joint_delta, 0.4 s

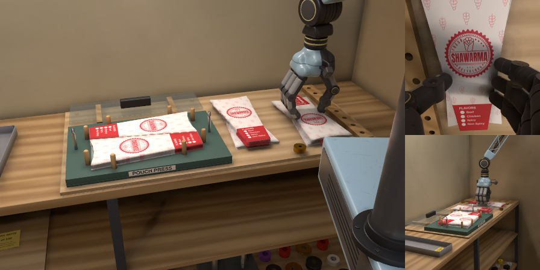R joints 3 43 21 106 -25 35 -67, 687 151 52, 0 1 -100, -19 98 1, 60, tips 0 -43 176, 30 40 178, 0 40 178, -30 40 178. Torso joints 569. Camera -432 396 582, 87 4 -49, 4 -100 -1

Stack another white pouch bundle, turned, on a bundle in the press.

R499498500500500501501484t500506499i500497499m500497499r500499500
